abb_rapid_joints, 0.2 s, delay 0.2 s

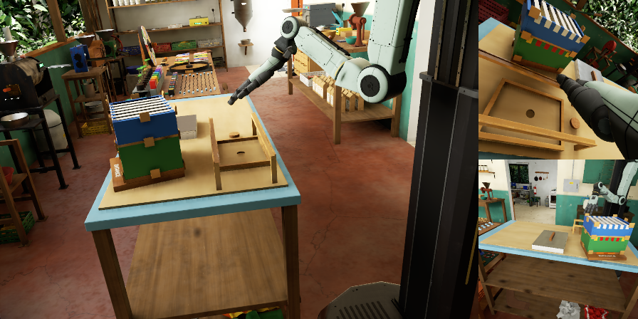R joints 61 0 118 19 -92 -32, 357 -332 1032, -8 4 -100, 92 -39 -9, 35, tips 70 124 89, 34 172 116, 6 184 122, -23 174 117. Torso joints 836. Base. Camera 594 923 1403, -9 -91 -40, -99 14 -8
MoveAbsJ [60.7,0.1,118.0,19.1,-92.0,-32.3], vmax, fine, tool0;
g_MoveTo 34.9;
Set_thumb [69.9,123.8,88.7];
Set_index [34.2,171.7,116.2];
Set_middle [5.7,184.0,121.7];
Set_ring [-22.7,173.8,116.6];
Set_torso [836.3];
Set_base [0.0,0.0,0.0];

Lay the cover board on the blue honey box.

MoveAbsJ [76.1,-3.0,116.4,28.2,-99.0,-58.1], vmax, fine, tool0;
g_MoveTo 34.5;
Set_thumb [69.2,124.2,88.5];
Set_index [34.2,171.8,116.0];
Set_middle [5.3,183.3,121.6];
Set_ring [-22.4,173.9,116.1];
Set_base [0.1,0.0,0.0];
